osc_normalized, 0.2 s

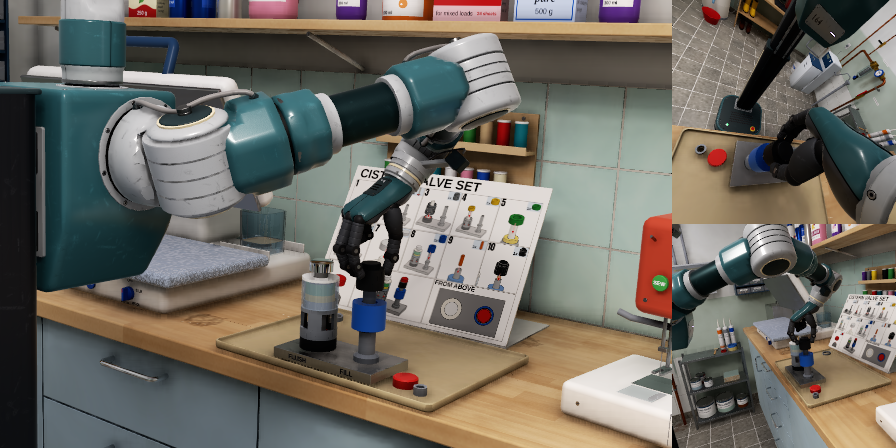R 484 -106 169, 0 -1 -100, -91 41 -1, 36, tips 14 19 125, 23 69 125, 6 71 125, -10 43 56, -22 42 51. Base. Camera -618 -880 469, 78 60 -17, 61 -79 4

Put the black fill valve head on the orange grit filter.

[0.002, -0.002, 0.009, -0.011, -0.007, 0.020, 0.22, -0.001, -0.043, 0.001, -0.001, 0.013, 0.000, 0.000, 0.019, 0.000, 0.000, 0.000, 0.000, 0.000, 0.000, 0.000, 0.000, 0.000, 0.000]
